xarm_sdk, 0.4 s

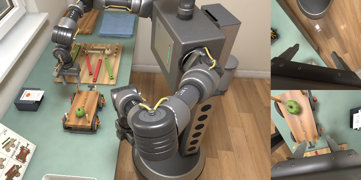R 573 -111 954, 0 0 -100, 94 -35 0, 66. L 364 298 940, 0 0 -100, -41 91 0, 110. Base. Camera 451 776 1761, -17 -67 -72, -97 24 0
right.set_servo_cartesian([573.0, -110.9, 954.0, 179.8, 0.1, 69.6])
right.set_gripper_position(509)
left.set_servo_cartesian([364.5, 297.7, 939.8, -179.8, 0.0, -156.1])
left.set_gripper_position(850)
base.move(0.0, 0.0, 0.0)

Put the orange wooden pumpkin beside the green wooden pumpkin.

right.set_servo_cartesian([586.2, -229.3, 930.6, 179.8, 0.0, 68.1])
left.set_servo_cartesian([364.3, 298.3, 939.7, -179.8, 0.0, -156.1])
